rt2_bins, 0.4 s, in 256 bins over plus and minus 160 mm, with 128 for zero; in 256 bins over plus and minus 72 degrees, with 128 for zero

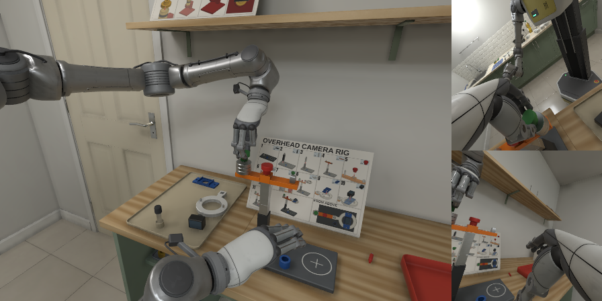R 709 78 224, 46 59 -66, 75 14 64, 104, tips 9 -10 133, 25 112 135, 6 113 135, -11 113 131. L 656 335 338, 1 -2 -100, 38 92 -1, 26, tips 15 -28 134, 26 -70 135, 7 -70 136, -11 -47 60. Base. Camera 640 -343 624, -5 92 -38, 100 5 -1

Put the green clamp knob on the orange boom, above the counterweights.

0 128 128 128 128 128 128 0 128 128 128 128 128 128 128 128 128 128 128 128 128 128 128 128 128 155 184 129 136 129 129 122 129 128 123 129 128 128 128 128 128 128
